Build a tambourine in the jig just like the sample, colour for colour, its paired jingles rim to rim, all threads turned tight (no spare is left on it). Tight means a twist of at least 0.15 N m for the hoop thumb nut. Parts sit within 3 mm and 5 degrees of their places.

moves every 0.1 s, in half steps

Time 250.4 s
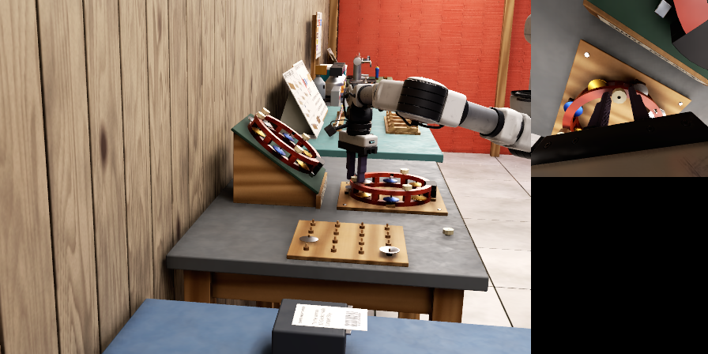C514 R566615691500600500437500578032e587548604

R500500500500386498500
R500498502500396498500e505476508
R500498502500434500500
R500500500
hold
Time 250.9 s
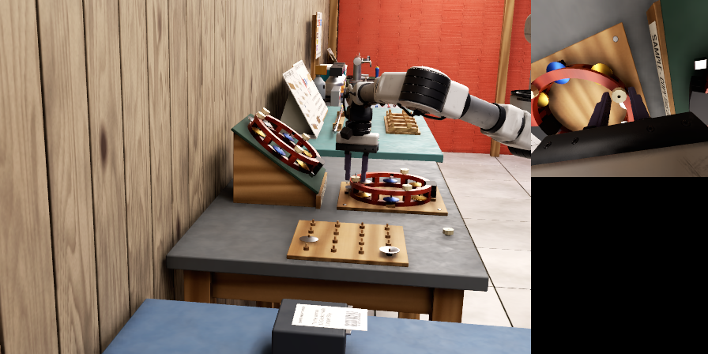C514 R566615691500600500404500528032e588543605

R500500500500500500468
R500500500
hold
hold
hold
hold
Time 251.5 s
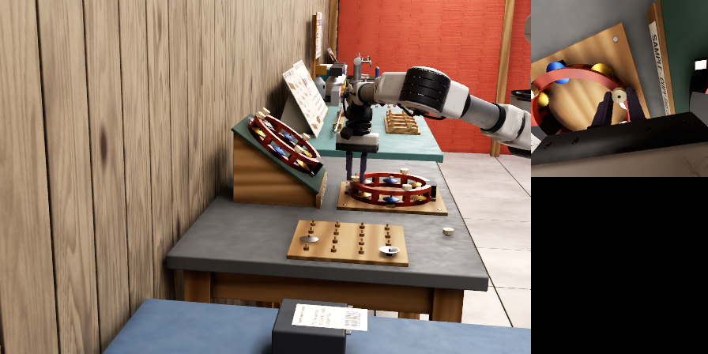C514 R566615691500600500404500527024e588543605

R500500500500508500500
R500502500500548500500
R500502500500588500500
R500502500500608500500
R498504500500612502500
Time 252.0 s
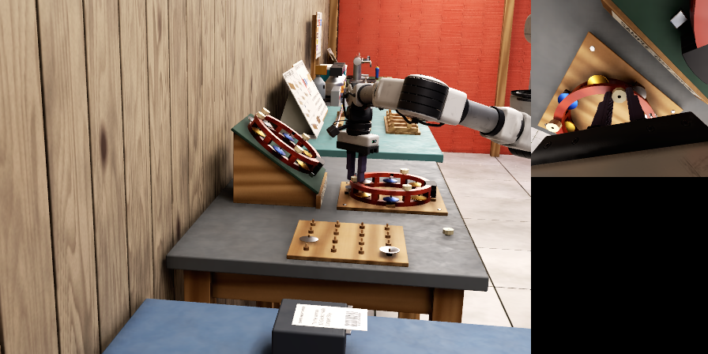C514 R566615691500600500440500580024e587547604

R498504500500612502500
R498504500500614502500
R498504500500614502500e494530496
R498504500500612502500
R498504502500612502500
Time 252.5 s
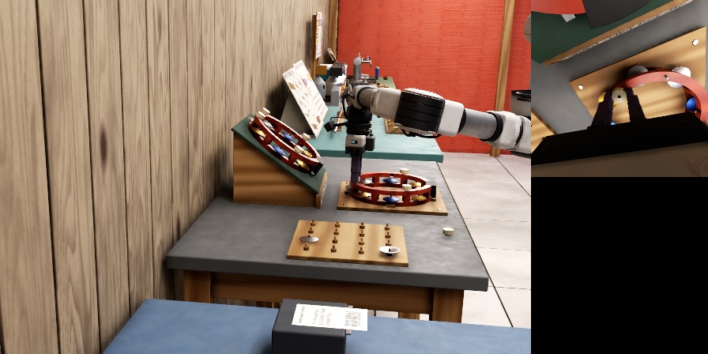C514 R566615691500600500539500592024e586554603

R498504502500614502500
R498504502498614502500
R500504500498612502500e494528500
R500504502500612502500
R500504502500614500500
